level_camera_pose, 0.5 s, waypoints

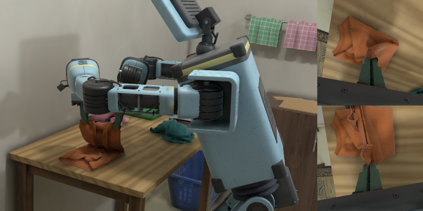R -118 509 1559, -20 97 9, 28 -3 96, 3. L -246 507 1591, 10 99 5, 27 -7 96, 3. Base. Camera 1461, 2 26 97, 100 -8 0
R470627640480597509528497596003 L438627648510599505527493596003 B500500500

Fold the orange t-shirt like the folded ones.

R471627640480597509528497596000 L438627648510599504527493596003 B500499515
